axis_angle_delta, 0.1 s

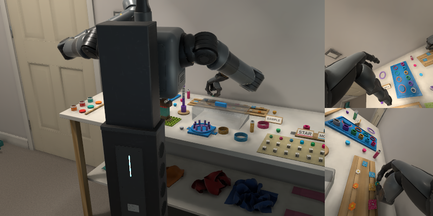R 640 -169 47, 0 1 -100, 61 79 1, 2, tips 17 32 108, 25 56 110, 6 45 64, -13 42 57. L 518 180 361, 0 0 -100, -100 0 0, 71, tips 17 13 122, 29 -105 124, 6 -44 75, -13 -40 67. Base. Camera -1179 -463 725, 88 29 -38, 30 -95 -3

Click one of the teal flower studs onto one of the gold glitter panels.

right position: -0.2 -0.1 -1.6; rotation: 0.00 0.01 -1.00 1.5; gripper: 0.0; thumb: 0.2 1.3 -0.7; index: -0.1 -1.2 -0.8; middle: 0.0 0.0 0.0; ring: 0.0 -0.1 0.0
left gripper: 7.1; thumb: 0.0 0.0 0.0; index: 0.0 0.0 0.0; middle: 0.0 0.0 0.1; ring: 0.0 0.0 0.0
base: 0.0 0.0 0.0
